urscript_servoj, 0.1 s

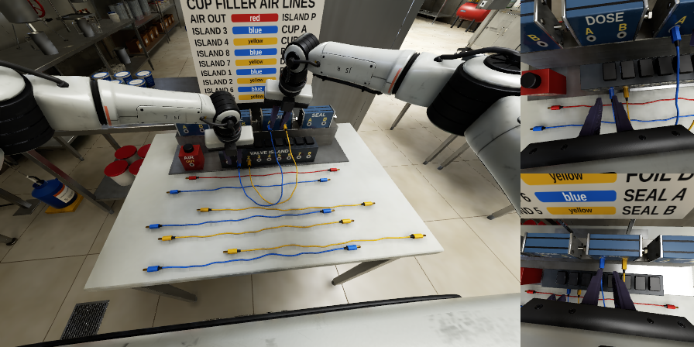R joints 96 19 -97 62 -93 69 -130, 674 -117 1006, 35 9 -93, -8 -99 -13, 24. L joints 99 11 -115 78 -97 63 -106, 590 44 926, 34 2 -94, 5 -100 0, 24. Torso joints 405. Base. Head -5 50. Camera 146 -8 1369, 64 -6 -76, -9 -100 0
servoj([1.6693, 0.3394, -1.7005, 1.0771, -1.6187, 1.2020, -2.2748]) # right
rq_move(208) # right
servoj([1.7236, 0.1894, -2.0009, 1.3614, -1.6853, 1.0970, -1.8457]) # left
rq_move(208) # left
set_torso([0.405])
set_base([0.000, 0.000, 0.0000])
set_head([-0.0943, 0.8719])

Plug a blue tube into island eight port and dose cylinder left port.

servoj([1.6971, 0.3976, -1.7316, 1.1930, -1.6544, 1.2423, -2.0566]) # right
servoj([1.7443, 0.2049, -2.0071, 1.3919, -1.6877, 1.1359, -1.7258]) # left
